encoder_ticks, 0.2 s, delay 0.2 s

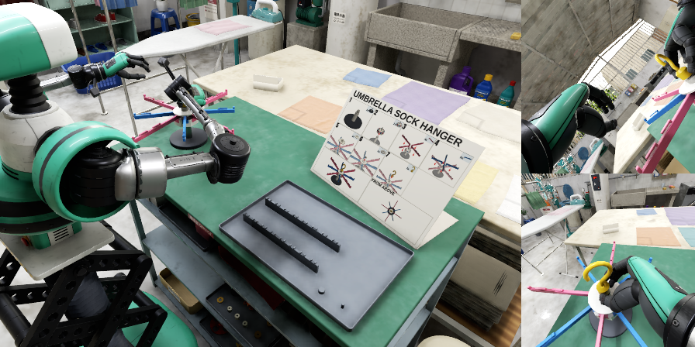R joints 82 21 -75 99 40 -60 103, 554 134 1006, 8 67 -74, 99 -11 0, 20, tips 14 29 124, 24 65 125, 6 62 125, -10 40 61, -21 40 55. L joints 153 109 -147 120 153 -4 -94, 542 334 1073, 83 -18 -52, -42 41 -81, 18, tips 15 -30 125, 24 -63 125, 6 -63 125, -10 -40 66, -21 -39 60. Torso joints 237. Base. Camera -176 -811 1578, 61 50 -61, 63 -77 0
2975,2289,1194,3177,2503,1367,3218,20,14,29,124,24,65,125,6,62,125,-10,40,61,-21,40,55,3785,3290,376,3414,3794,1998,980,18,15,-30,125,24,-63,125,6,-63,125,-10,-40,66,-21,-39,60,237,0,0,2048

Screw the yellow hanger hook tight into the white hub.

2982,2186,1170,3179,2338,1107,3489,5,17,50,117,22,55,122,5,52,121,-10,41,57,-21,40,52,3782,3289,381,3414,3794,1999,982,18,15,-30,125,24,-63,125,6,-63,125,-10,-40,66,-21,-39,59,236,0,0,2048
